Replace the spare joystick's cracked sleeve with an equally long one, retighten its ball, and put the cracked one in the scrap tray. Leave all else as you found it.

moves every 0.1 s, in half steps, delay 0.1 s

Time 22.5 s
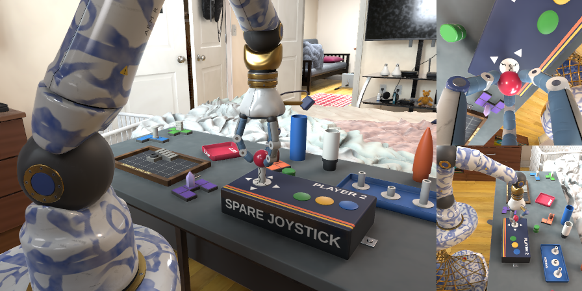C518 R525561417500600500437500423032t500476646i521512646m480512646e491461353

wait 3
R500494500
hold
hold
Rt500508497i488493495m511494495
Rt500503499i496498499m504498499
R500494500500502500500t500499500i501500500m499500500
R500496500500504500500t500499500i501501500m499501500
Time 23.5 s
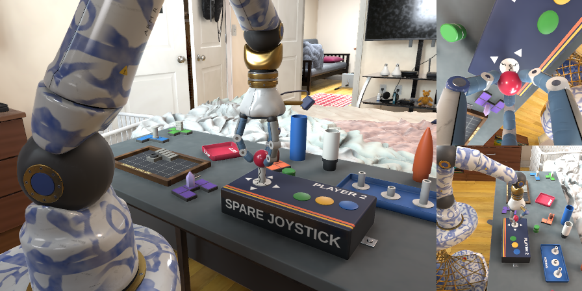C518 R525561417500600500436500423033t500476646i522512647m480512647e491461352

R500498500500510500500t500498499i501501499m499501499
R500498500500518500500t500498500i501501500m498501500
R499498501500538500500t500494500i505503500m494503500
R499500501500558500500t500491501i507504500m492504500
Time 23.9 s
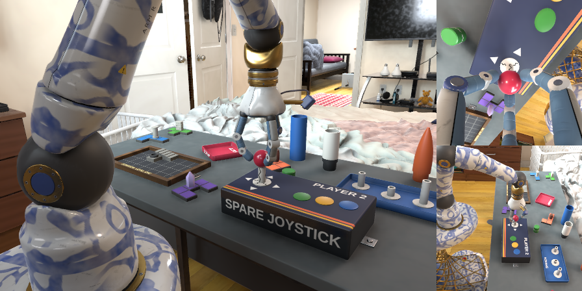C518 R525560417500600500428500431038t500473646i524513647m477514647e489460353

R500500500500580500500
R500500500500598500500
R499500499499604501500m498501500
R499500499499606501500i501501500
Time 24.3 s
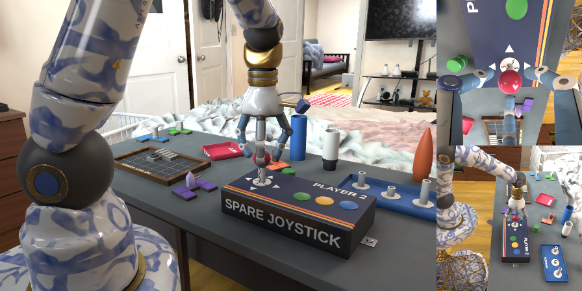C518 R525560417500600501401500488053t500465647i530517647m470517647e485458357

R500500500500606500500e489496512
R500500500500604500500
R500500500499604501500
R500498500499606501500
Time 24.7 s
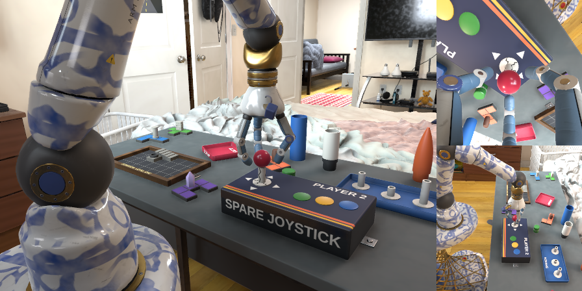C518 R525560417500600501422500563054t500465647i531518647m470518647e482458359

R500498500500606500500
R500500500500606500500
R500500500499606501500
R500500500499606501500
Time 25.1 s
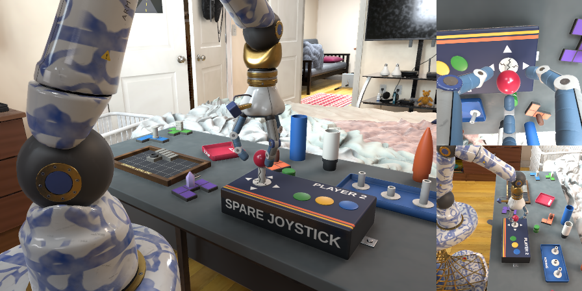C518 R525560417500600500491500600054t500465647i531518647m470518647e480457362

R500500500500606500500
R500500500500606500500
R500498500499606501500
R500498500499606501500
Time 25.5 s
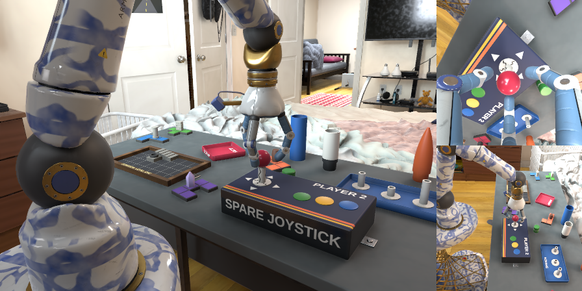C518 R525560417500600500565500576054t500465647i531518647m470518647e478457364

R501500499500604500500
R500500500500604500500
R500500500500606500500e499500501
R500500500500606500500
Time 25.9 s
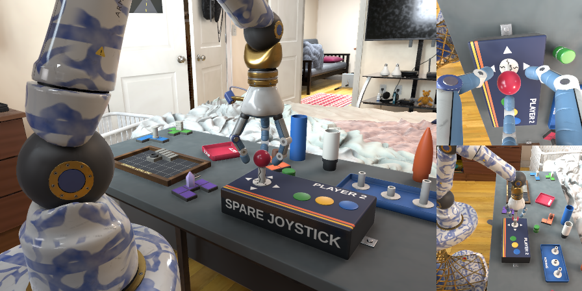C518 R525560417500600500600500506055t500465647i531518647m470518647e476456365

R501500499499606501500
R500500500499606501500
R500500500500606500500
R500498500500606500500
